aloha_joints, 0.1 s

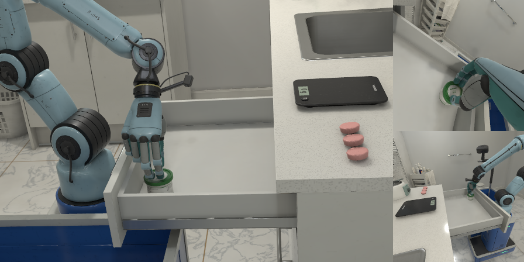R joints 104 -35 25 136 -47 55 105, 67 -241 76, -1 0 -100, -100 2 1, 33, tips 18 30 148, 28 81 149, 7 81 149, -12 48 78, -26 46 70. Camera -1082 -517 724, 89 14 -43, 11 -99 -9
[1.818, -0.619, 0.433, 2.372, -0.812, 0.965, 1.829, 0.29, 0.018, 0.030, 0.148, 0.028, 0.081, 0.149, 0.007, 0.081, 0.149, -0.012, 0.048, 0.078, -0.026, 0.046, 0.070]

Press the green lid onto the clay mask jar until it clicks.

[1.817, -0.618, 0.438, 2.374, -0.816, 0.959, 1.836, 0.29, 0.018, 0.030, 0.148, 0.028, 0.081, 0.149, 0.007, 0.081, 0.149, -0.012, 0.048, 0.079, -0.025, 0.047, 0.070]
